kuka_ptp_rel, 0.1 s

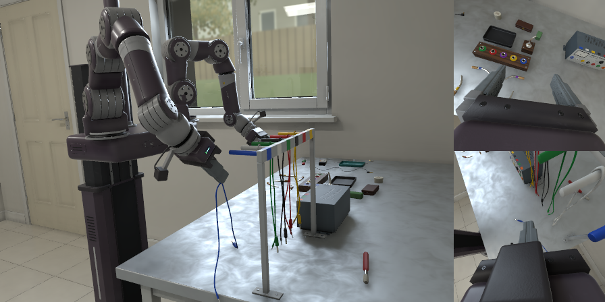R joints 29 38 23 81 -129 -62 42, 497 -258 1028, 21 67 -71, 96 -29 1, 0. L joints 58 -1 81 94 124 49 9, 354 396 961, 79 8 -61, 13 -99 3, 94. Torso joints 788. Base. Camera 957 -1003 1243, -50 85 -18, 86 50 -6

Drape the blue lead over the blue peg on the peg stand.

R: PTP_REL {A1 0.60, A2 -0.11, A3 -1.54, A4 -1.20, A5 -0.93, A6 -1.94, A7 2.36}
R: GRIP(0.3)
